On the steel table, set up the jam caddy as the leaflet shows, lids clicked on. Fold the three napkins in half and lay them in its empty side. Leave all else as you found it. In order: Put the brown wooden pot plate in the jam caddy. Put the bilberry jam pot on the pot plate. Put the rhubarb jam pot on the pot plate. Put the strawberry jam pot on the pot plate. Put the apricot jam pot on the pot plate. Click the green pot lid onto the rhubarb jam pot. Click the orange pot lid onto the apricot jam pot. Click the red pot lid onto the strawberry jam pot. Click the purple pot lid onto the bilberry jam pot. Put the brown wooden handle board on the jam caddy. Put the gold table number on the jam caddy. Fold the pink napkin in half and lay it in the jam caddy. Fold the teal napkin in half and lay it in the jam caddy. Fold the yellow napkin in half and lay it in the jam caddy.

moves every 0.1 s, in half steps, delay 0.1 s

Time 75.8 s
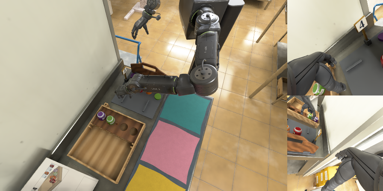C558 R490658466500600500410500457081t513490603i518589604m503590605r489590602l476588586e509556524 L468684367501600499592499461059t513496605i520425605m505425605r491466555l482468550e555613335

L549500568502542501500
L549500568502542501500m500499500
L549500568500542500500
L549502568500542500500e496498499
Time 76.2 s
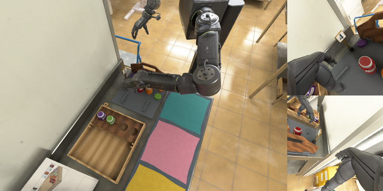C558 R490658466500600500410500457081t513490603i518589604m503590605r489590602l476588586e509556524 L476684378500600500579500439059t513496605i520425605m505425605r491466555l482468550e556613335

L547504568500542500500e489496501
L544508563502540501500
L537528550502532501500
L527550537502522501500
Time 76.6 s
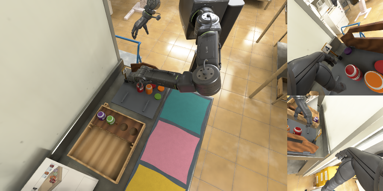C558 R490658466500600500410500457081t513490603i518589604m503590605r489590602l476588586e509556524 L483685387500600499565500424059t513496605i520425605m505424605r491466555l482468550e556612335

L516562523500512500500
L509562511
L505552506
L503538503
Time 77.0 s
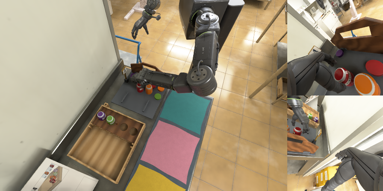C558 R490658466500600500410500457081t513490603i518589604m503590605r489590602l476588586e509556524 L486696392500600500557500418059t513496605i520425605m505424605r491466555l482468550e551616336

L501522502
hold
hold
hold
